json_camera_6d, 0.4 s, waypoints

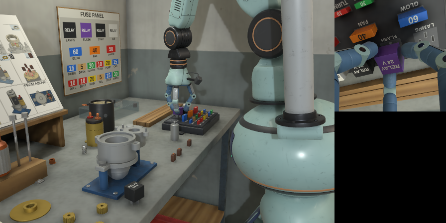R 42 -11 1088, 2 95 30, -96 10 -25, 35, tips 0 -26 147, 20 12 146, -23 13 146. Base. Camera 329, 0 -97 -26
{"arm": {"position": [0.042, -0.011, 1.088], "rotation": [0.271, 0.280, -0.921, -0.962, 0.103, -0.252], "gripper": 0.035, "thumb": [0.000, -0.026, 0.147], "index": [0.020, 0.012, 0.146], "middle": [-0.023, 0.013, 0.146]}, "base": [0.000, 0.000, 0.000]}

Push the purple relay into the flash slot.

{"arm": {"position": [0.040, -0.035, 1.082], "rotation": [0.271, 0.255, -0.928, -0.963, 0.067, -0.262], "gripper": 0.037, "thumb": [0.000, -0.027, 0.147], "index": [0.022, 0.013, 0.146], "middle": [-0.023, 0.014, 0.147]}, "base": [0.000, 0.000, 0.000]}
